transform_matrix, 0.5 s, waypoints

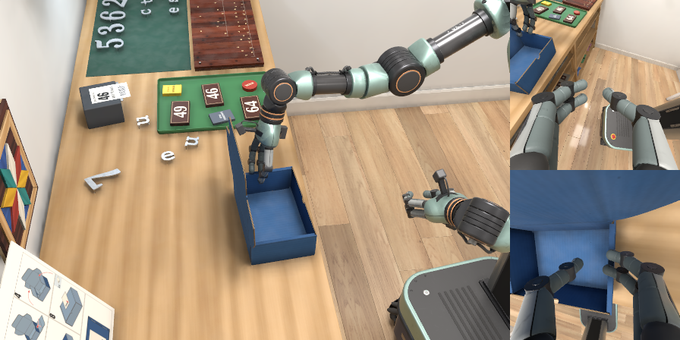R 727 -176 915, 26 21 -94, 0 -97 -22, 30, tips 0 -26 145, 12 24 146, -12 18 144. L 433 94 1018, 0 -82 -57, -99 -8 10, 22, tips 0 20 145, 12 -19 147, -12 -19 146. Base. Camera 1007 862 1957, -18 -70 -69, -97 25 0
right matrix: 0.966 -0.002 0.258 0.727 -0.059 -0.975 0.215 -0.176 0.251 -0.222 -0.942 0.915; gripper: 0.030; thumb: 0.000 -0.026 0.145; index: 0.012 0.024 0.146; middle: -0.012 0.018 0.144
left matrix: 0.130 -0.992 0.005 0.433 -0.564 -0.078 -0.822 0.094 0.816 0.104 -0.569 1.018; gripper: 0.022; thumb: 0.000 0.020 0.145; index: 0.012 -0.019 0.147; middle: -0.012 -0.019 0.146
base: 0.000 0.000 0.000

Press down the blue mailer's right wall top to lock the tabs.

right matrix: 0.963 0.148 0.226 0.696 0.102 -0.974 0.204 -0.217 0.250 -0.174 -0.953 0.958; gripper: 0.069; thumb: 0.000 -0.041 0.146; index: 0.012 0.041 0.147; middle: -0.012 0.048 0.147
left matrix: 0.132 -0.991 0.003 0.436 -0.564 -0.078 -0.822 0.094 0.815 0.106 -0.569 1.017; index: 0.012 -0.020 0.147; middle: -0.012 -0.019 0.147
